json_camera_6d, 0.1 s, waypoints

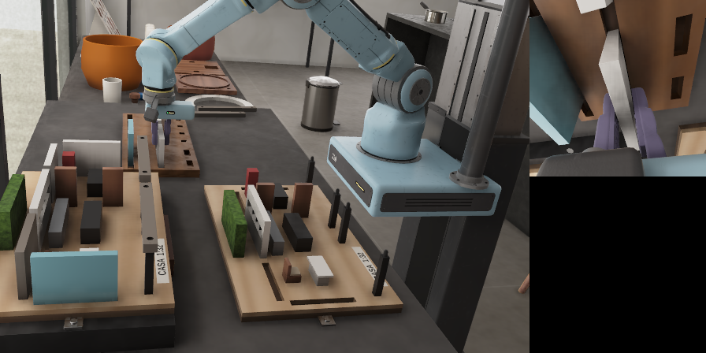R -242 -85 1253, -11 91 40, 97 1 25, 14. Base. Camera 508, 11 -91 -40
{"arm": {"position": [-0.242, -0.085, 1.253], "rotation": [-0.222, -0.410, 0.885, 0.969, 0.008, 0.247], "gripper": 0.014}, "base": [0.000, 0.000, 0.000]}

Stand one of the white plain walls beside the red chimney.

{"arm": {"position": [-0.241, -0.085, 1.253], "rotation": [-0.227, -0.411, 0.883, 0.968, 0.004, 0.251], "gripper": 0.008}, "base": [0.000, 0.000, 0.000]}
